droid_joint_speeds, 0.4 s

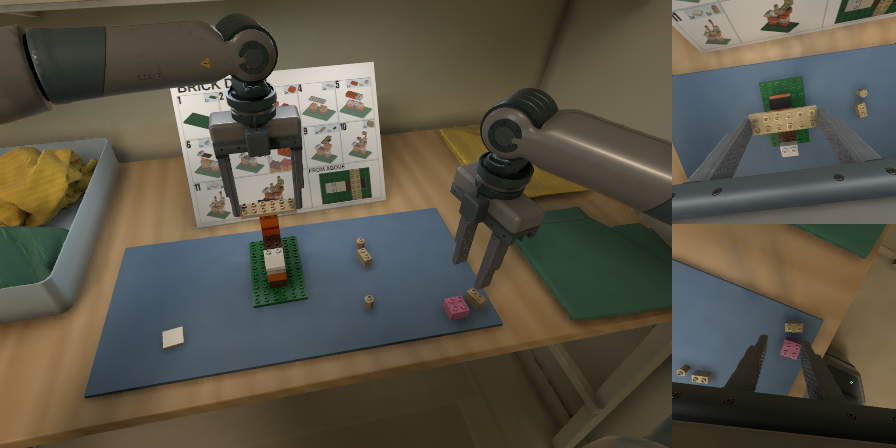R joints 87 72 -85 113 90 -92 -67, 512 -443 89, 0 0 -100, -95 -31 0, 47. L joints 101 -2 -98 68 -77 87 75, 643 -115 146, 0 1 -100, 10 -99 -1, 95. Torso joints 587. Camera 94 -183 585, 74 -7 -67, -10 -100 -1

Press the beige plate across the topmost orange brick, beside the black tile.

[-0.09, 0.06, -0.02, 0.01, -0.07, 0.10, -0.23, 0.63, 0.00, 0.01, 0.01, 0.00, 0.01, 0.00, 0.02, 0.34, 0.000]
